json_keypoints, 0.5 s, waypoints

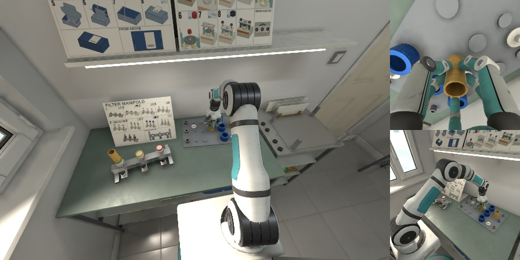R 687 -74 73, 0 -1 -100, 98 -19 0, 31, tips 0 -22 147, 22 -7 146, 15 20 147, -14 20 147, -22 -7 147. Base. Camera 21 172 817, 65 -12 -76, -18 -98 0
{"arm": {"points": [687.3, -73.3, 193.1, 662.0, -69.1, 73.1, 712.3, -79.0, 73.1], "thumb": [0.0, -21.8, 146.9], "index": [22.4, -7.3, 146.2], "middle": [14.7, 20.0, 146.6], "ring": [-14.3, 19.7, 146.8], "little": [-21.5, -6.9, 146.5]}, "base": [0.0, 0.0, 0.000]}

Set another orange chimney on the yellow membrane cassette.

{"arm": {"points": [656.1, 6.0, 233.0, 638.5, 5.7, 112.9, 674.7, 4.3, 113.1], "thumb": [0.0, -16.1, 144.7], "index": [16.1, -5.4, 143.2], "middle": [10.1, 13.8, 143.6], "ring": [-9.2, 11.7, 143.2], "little": [-15.5, -3.9, 142.5]}}
